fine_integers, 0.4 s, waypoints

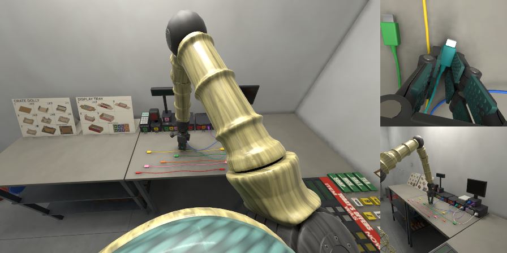R 688 -264 23, 3 4 -100, 78 -63 0, 17. Base. Head -27 42. Camera 125 -39 763, 66 -34 -67, -46 -89 0
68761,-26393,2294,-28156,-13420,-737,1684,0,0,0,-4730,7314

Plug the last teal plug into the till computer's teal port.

68711,-26398,4621,-28664,-12328,-747,0,20,0,-1,-4726,7316
